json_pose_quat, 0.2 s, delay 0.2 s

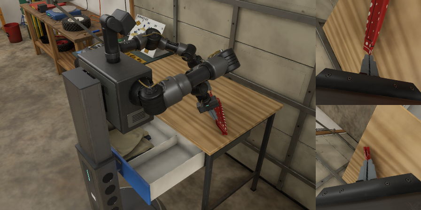R 518 -223 271, 35 -32 -88, -65 59 -48, 2. L 715 3 279, 35 -32 -88, -65 59 -48, 1. Base. Camera -502 -1026 1226, 51 65 -56, 78 -63 -3
{"right": {"position": [0.518, -0.223, 0.271], "rotation": [0.099, -0.395, 0.885, -0.224], "gripper": 0.002}, "left": {"position": [0.715, 0.003, 0.279], "rotation": [0.098, -0.394, 0.886, -0.225], "gripper": 0.001}, "base": [0.000, 0.000, 0.000]}

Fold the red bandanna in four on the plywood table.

{"right": {"position": [0.500, -0.206, 0.249], "rotation": [0.092, -0.397, 0.889, -0.209], "gripper": 0.000}, "left": {"position": [0.695, 0.021, 0.255], "rotation": [0.093, -0.396, 0.889, -0.209], "gripper": 0.000}}
